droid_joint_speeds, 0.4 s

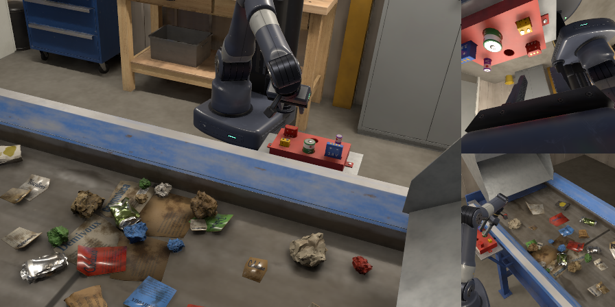R joints -47 37 67 22 111 -145, 271 341 237, -64 -16 -75, 23 -97 1, 50. Torso joints 505. Camera 1481 904 914, -71 -45 -54, -56 83 5

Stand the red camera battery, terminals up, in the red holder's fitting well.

[0.03, 0.05, -0.14, -0.01, 0.09, 0.01, 0.54, 0.000]
